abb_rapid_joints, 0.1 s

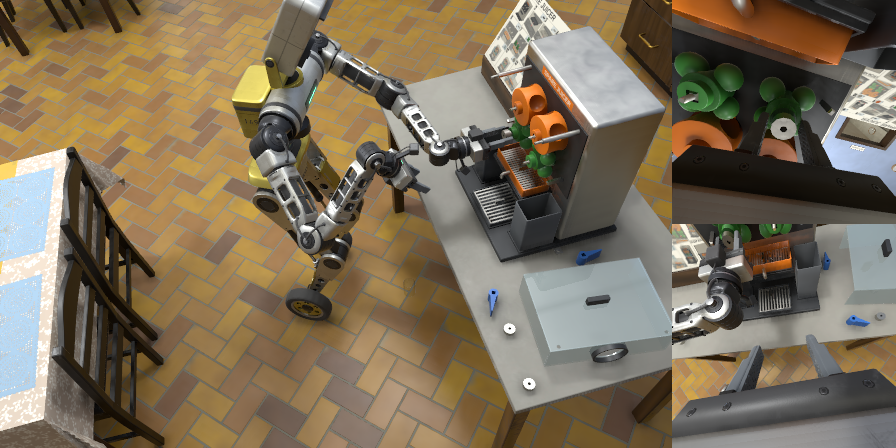R joints 46 42 -14 118 66 -100 9, 480 -214 337, 54 36 -76, 56 -83 0, 60. L joints 66 -8 -73 47 -32 -81 -84, 691 47 285, 87 49 1, -49 87 -6, 42. Torso joints 407. Base. Camera 669 -1230 1538, -25 55 -80, 96 26 -12
T_ROB_R: MoveAbsJ [46.4,41.6,-14.1,118.4,65.5,-100.3,8.8], vmax, fine, tool0;
T_ROB_R: g_MoveTo 60.1;
T_ROB_L: MoveAbsJ [65.6,-8.1,-72.5,46.8,-32.4,-80.9,-84.2], vmax, fine, tool0;
T_ROB_L: g_MoveTo 42.4;
Set_torso [407.4];
Set_base [0.0,0.0,0.0];

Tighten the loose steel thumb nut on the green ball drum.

T_ROB_L: MoveAbsJ [63.5,-9.1,-67.4,46.3,-37.5,-79.5,-57.4], vmax, fine, tool0;
